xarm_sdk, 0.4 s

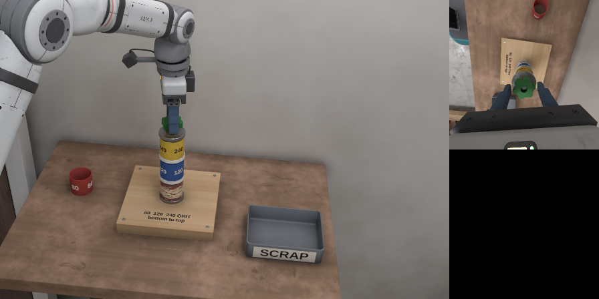R 601 -268 1027, 0 0 -100, 98 21 0, 55. Camera -427 -406 1695, 81 2 -58, 6 -100 6
arm.set_servo_cartesian([601.3, -267.6, 1027.4, 179.8, 0.1, 101.9])
arm.set_gripper_position(426)

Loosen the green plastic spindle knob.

arm.set_servo_cartesian([601.3, -267.2, 1028.1, 179.8, -0.4, 46.9])
